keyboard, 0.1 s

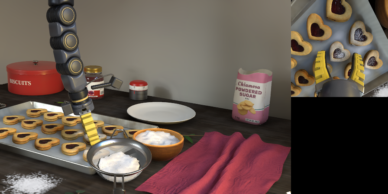R -119 335 915, 27 96 8, 28 0 -96, 61. Camera 357, 1 25 97, 100 -3 0

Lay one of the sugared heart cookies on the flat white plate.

> x1
